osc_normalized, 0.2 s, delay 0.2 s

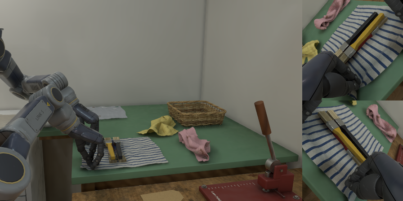R 403 -43 14, 1 0 -100, 96 28 1, 0, tips 12 49 122, 21 48 125, 2 49 125, -13 47 122, -27 49 109. L 406 137 16, 0 0 -100, -95 30 0, 0, tips 14 -43 125, 22 -49 125, 3 -47 125, -13 -47 121, -28 -49 110. Base. Camera 372 -865 385, 25 94 -21, 97 -26 2

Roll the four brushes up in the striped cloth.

[0.004, 0.003, 0.019, 0.000, 0.000, 0.000, 1.00, -0.010, -0.070, 0.042, 0.004, 0.056, 0.022, -0.003, 0.041, 0.014, 0.000, 0.032, 0.000, -0.004, 0.022, 0.000, 0.006, 0.004, 0.024, 0.000, 0.000, 0.000, 1.00, 0.000, 0.000, 0.000, 0.000, 0.000, 0.000, 0.000, 0.000, 0.000, 0.000, 0.000, 0.000, 0.000, 0.000, 0.000, 0.000, 0.000, 0.000]
